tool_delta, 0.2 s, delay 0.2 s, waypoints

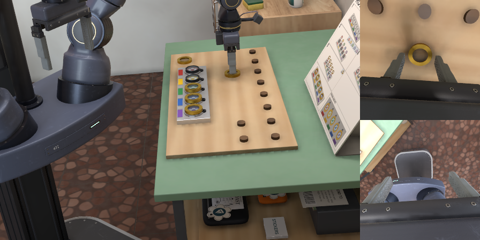R -281 450 1134, 0 100 0, -62 0 -78, 110. L 96 739 1648, 0 100 0, -1 0 -100, 58. Camera 1583, -5 49 87, 100 9 0

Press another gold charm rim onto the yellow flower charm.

R500500500500500500500 L500500514500500501501
